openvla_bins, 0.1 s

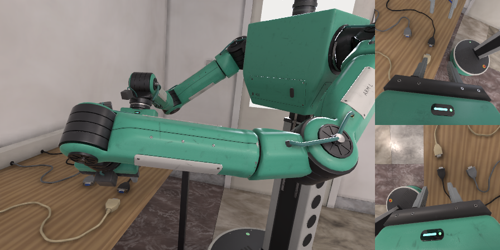R -161 71 692, -9 98 -16, -99 -7 7, 52. L -152 117 515, -4 50 86, 100 6 1, 52. Camera 1169, 6 -97 -25

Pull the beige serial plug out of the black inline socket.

done
